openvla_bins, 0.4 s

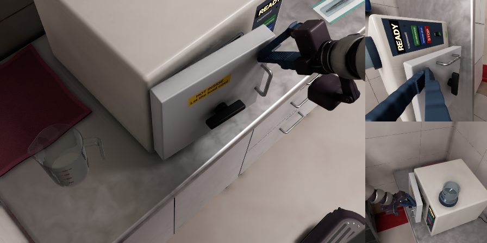R 189 -153 1032, -52 -15 84, 43 80 41, 0. Camera 2009, 2 -50 -87

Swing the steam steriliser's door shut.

118 115 135 130 128 128 0
